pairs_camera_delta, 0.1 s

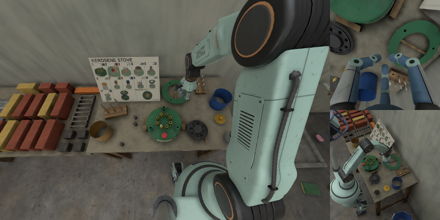R 129 -95 736, -1 46 89, 2 -89 46, 21, tips 0 -19 146, 16 9 146, -16 9 146. Base. Head 0 62. Camera 747, 0 -46 -89

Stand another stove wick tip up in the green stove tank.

position x=+32 y=-34 z=+27 rotation rx=+0.3 ry=+0.3 rz=-0.2 grip=+1 thumb thumb_x=+0 thumb_y=+0 thumb_z=+0 index index_x=+0 index_y=+0 index_z=+0 middle middle_x=+0 middle_y=+0 middle_z=+0 | base forward=+0 left=+0 turn_left=+0.0 | head pan=-0.1 tilt=-0.2
